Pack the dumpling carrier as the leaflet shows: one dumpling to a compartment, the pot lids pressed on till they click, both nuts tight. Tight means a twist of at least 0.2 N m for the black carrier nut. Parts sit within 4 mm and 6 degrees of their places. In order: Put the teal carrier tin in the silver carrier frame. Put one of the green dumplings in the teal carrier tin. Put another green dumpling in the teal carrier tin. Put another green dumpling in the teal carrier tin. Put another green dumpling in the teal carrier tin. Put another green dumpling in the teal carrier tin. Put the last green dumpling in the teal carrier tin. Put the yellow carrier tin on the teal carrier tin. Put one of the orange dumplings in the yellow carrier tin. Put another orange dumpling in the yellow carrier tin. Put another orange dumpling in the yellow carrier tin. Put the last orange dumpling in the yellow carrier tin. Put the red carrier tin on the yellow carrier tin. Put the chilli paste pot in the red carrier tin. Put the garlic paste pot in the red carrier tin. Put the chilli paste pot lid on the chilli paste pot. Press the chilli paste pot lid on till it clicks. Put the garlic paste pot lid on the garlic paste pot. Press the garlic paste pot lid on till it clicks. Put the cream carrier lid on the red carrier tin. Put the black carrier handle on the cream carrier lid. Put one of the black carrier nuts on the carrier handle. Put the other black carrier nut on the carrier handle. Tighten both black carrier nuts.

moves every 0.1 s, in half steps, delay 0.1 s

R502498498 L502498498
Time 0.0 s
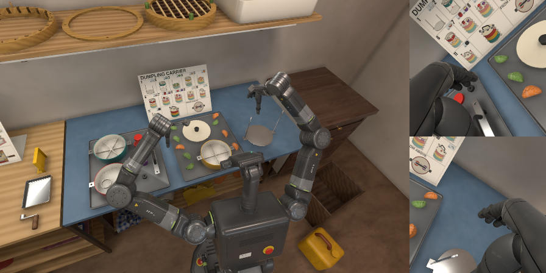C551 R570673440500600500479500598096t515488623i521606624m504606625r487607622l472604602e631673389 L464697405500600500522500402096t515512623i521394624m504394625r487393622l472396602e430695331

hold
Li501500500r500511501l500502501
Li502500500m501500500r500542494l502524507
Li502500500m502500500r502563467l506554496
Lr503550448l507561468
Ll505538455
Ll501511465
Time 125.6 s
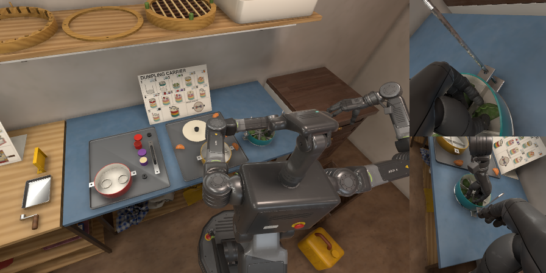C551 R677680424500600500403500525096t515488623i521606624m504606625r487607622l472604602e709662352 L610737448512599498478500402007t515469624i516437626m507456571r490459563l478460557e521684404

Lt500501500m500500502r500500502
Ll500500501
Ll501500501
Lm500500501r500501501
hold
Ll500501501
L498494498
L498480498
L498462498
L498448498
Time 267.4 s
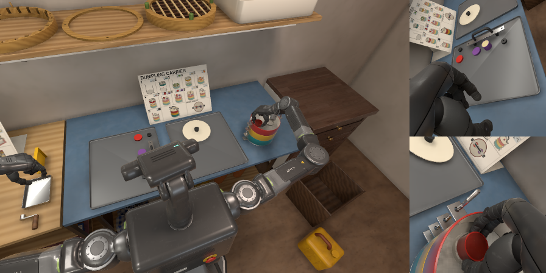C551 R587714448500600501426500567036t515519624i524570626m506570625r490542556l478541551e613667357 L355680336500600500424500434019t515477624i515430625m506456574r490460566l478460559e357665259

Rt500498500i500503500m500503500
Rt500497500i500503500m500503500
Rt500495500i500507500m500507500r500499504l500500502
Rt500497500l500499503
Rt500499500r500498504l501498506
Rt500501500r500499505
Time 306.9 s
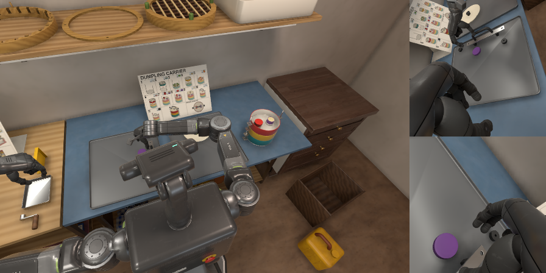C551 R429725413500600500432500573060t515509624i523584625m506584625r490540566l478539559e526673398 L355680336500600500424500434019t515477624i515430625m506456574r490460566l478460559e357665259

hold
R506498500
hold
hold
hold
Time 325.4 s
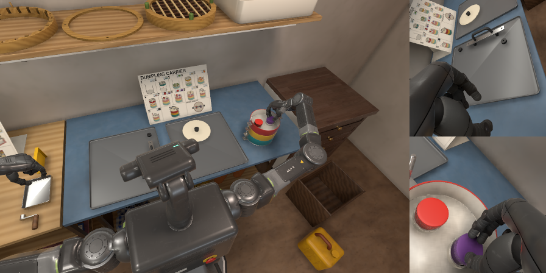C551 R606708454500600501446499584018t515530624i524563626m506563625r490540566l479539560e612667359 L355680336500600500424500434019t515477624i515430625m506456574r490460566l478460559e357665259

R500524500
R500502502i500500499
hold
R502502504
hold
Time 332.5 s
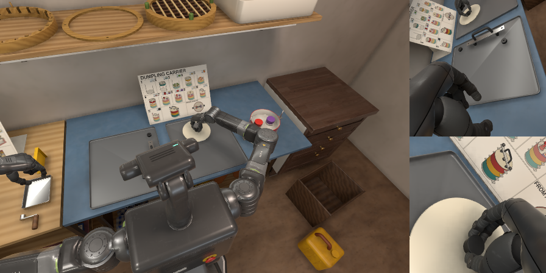C551 R500741455500600501432500573018t515530624i524563625m506563625r491540559l479539553e578682389 L354680336500600500424500434019t515477624i515430625m506456574r490460566l478460559e357665259

R502474500
R500446500
R500408500r500501499l500501499
R502384498
R504370498e504450504
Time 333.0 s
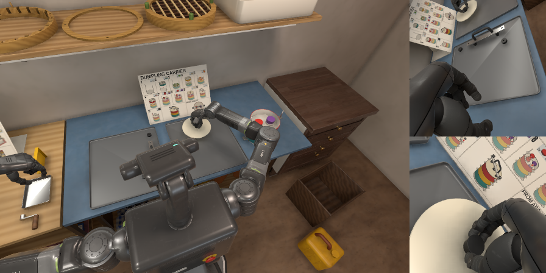C551 R500729455500600501432500573018t515530624i524563626m506563625r490541557l478541551e578679389 L355680336500600500424500434019t515477624i515430625m506456574r490460566l478460559e357665259

R508372497r500502499l500501500e502448504
R526376498e512450497
R550386498e525458488
R583410496498498500500e544472473
R607432494e555480466
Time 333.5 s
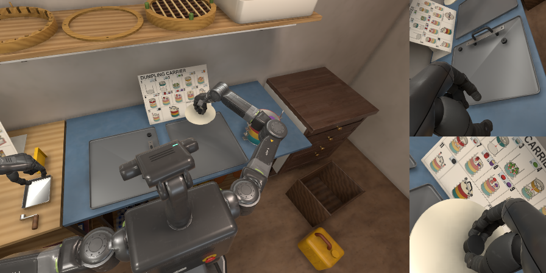C551 R506700455500600501432500573018t515530624i524563626m506563625r490543556l478542551e581668389 L354680336500600500425500434019t515477624i515430625m506456574r490460566l478460559e357665259

R623458493498496500500e561490458
R627470493e564498451
R627474495500496502500e558494452
R627478493
R629476493500496500500
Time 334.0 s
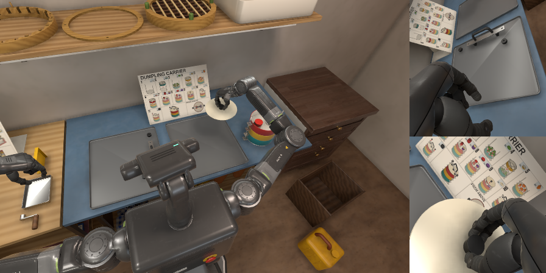C551 R536691453500600500430500571018t515530624i524563626m506563625r490543556l478542551e596665378 L355680336500600500424500434019t515477624i515430625m506456574r490460566l478460559e357665259

R627474493
R627476493500496500500
R627476493
R625476493500496500500t501520493
R627476493
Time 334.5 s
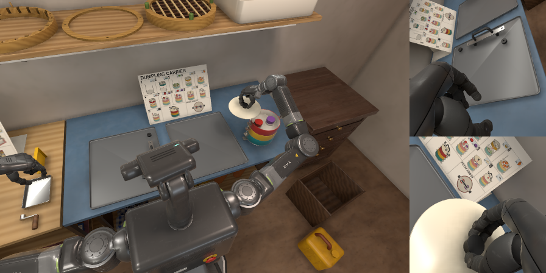C551 R567685452499600500428499569018t515530624i524563626m506563625r490543556l478542551e605664369 L355680336500600500425500434019t515477624i515430625m506456574r490460566l478460559e357665259

R627486493498496498500
R621502495
R594542497
R566580497500498500500
R534594498
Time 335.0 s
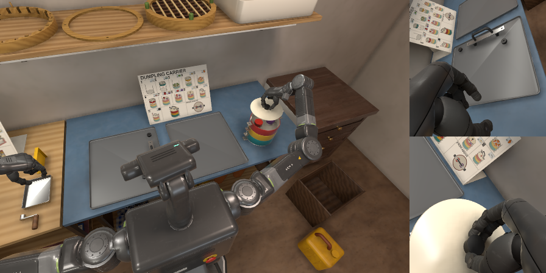C551 R594688451499600500426500568018t514530624i524563626m506563625r490543556l478542551e607664366 L355680336500600500424500434019t515477624i515430625m506456574r490460566l478460559e357665259

R514582499
R500548500
hold
hold
hold
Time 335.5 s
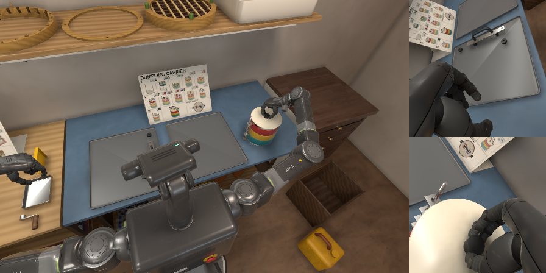C551 R597702451499600500426500567018t514530624i524563626m506563625r490543556l478542551e610668362 L355680336500600500425500434019t515477624i515430625m506456574r490460566l478460559e357665259

hold
hold
R498498500
R496498500
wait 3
R498498500500500502500
R500500500498500506500e498494502
R500504500498500506500
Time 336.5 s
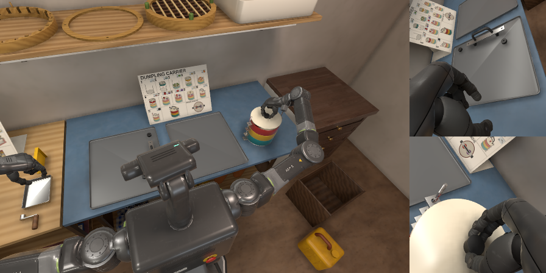C551 R597702451499600500426499567018t514530624i524563626m506563625r490543556l478542551e610668362 L355680336500600500424500434019t515477624i515430625m506456574r490460566l478460559e357665259

R500506500498500504500
R498510500
R500508500
R500508498
R500508498
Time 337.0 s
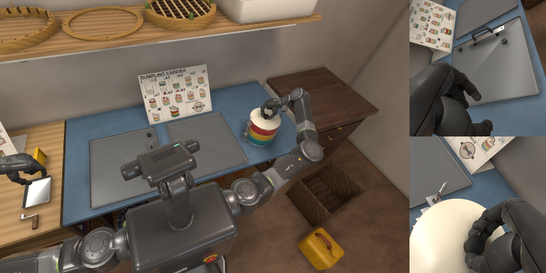C551 R597705451496600498426498567018t514530624i524563626m506563625r490543556l478542551e609667363 L355680336500600500424500434019t515477624i515430625m506456574r490460566l478460559e357665259

R500508498
R500498500500500500500
R500496500i499489496m500492497
hold
hold
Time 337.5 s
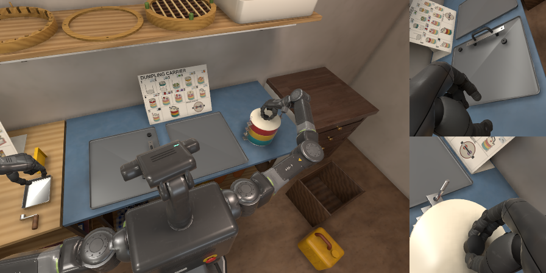C551 R597705451496600499426498567018t514530624i524563625m506563625r490543556l478542551e609668362 L355680336500600500424500434019t515477624i515430625m506456574r490460566l478460559e357665259

hold
hold
hold
R500498500498500498500
R500500500
R498500500
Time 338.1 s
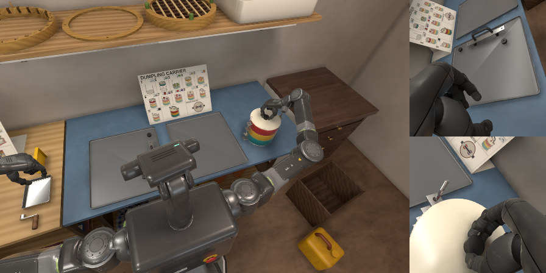C551 R597705451497600498426499567018t514530624i525563625m506563625r490543556l478542551e609667363 L355680336500600500424500434019t515477624i515430625m506456574r490460566l478460559e357665259

R496500498
R498500498
R500500496
hold
R502500498
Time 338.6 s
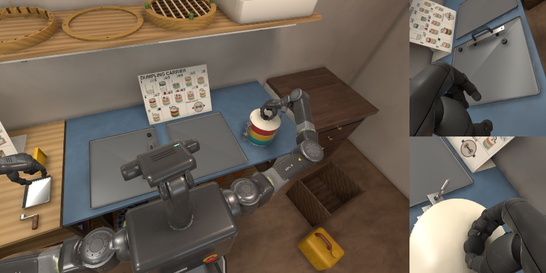C551 R597706451497600498426499567018t514530624i525563625m506563625r490543556l478542551e609668363 L355680336500600500424500434019t515477624i515430625m506456574r490460566l478460559e357665259

R502500500
R500502502
R498502504498500500500
R498500504t503520494m500491497
R496500502
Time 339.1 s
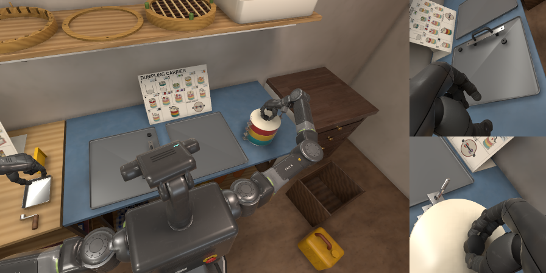C551 R597706451497600497426499567018t514530624i525563625m506563625r490543556l478542551e609668363 L355680336500600500424500434019t515477624i515430625m506456574r490460566l478460559e357665259

R496500500
R496500496
R500500494
R502500496
R504500498
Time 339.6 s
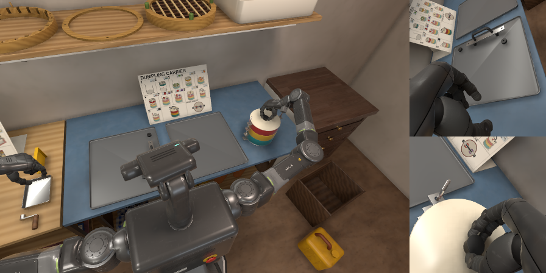C551 R597706450497600497426499567018t514530624i525563625m506563625r490543556l478542551e609668363 L355680336500600500424500434019t515477624i515430625m506456574r490460566l478460559e357665259

R504500502
R504500504
R500500506
R496500504
R496500504
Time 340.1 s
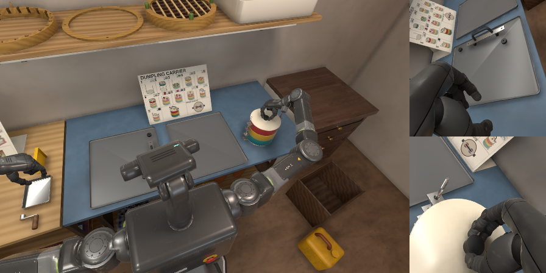C551 R597706451497600497426500567018t515530624i525563625m507562625r490543556l478542551e609668363 L355680336500600500424500434019t515477624i515430625m506456574r490460566l478460559e357665259

hold
hold
R500498500
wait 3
Rt503514496i498492498m499494498
Rt501504499i499498499m500498499
Rt500499500i500501500m500501500
Rt500499500i500501500
Rt500498500i500502500m500502500
Rt500498500i500502500m500503500
Rt500494500i500506500m500507500r500499502l500499501
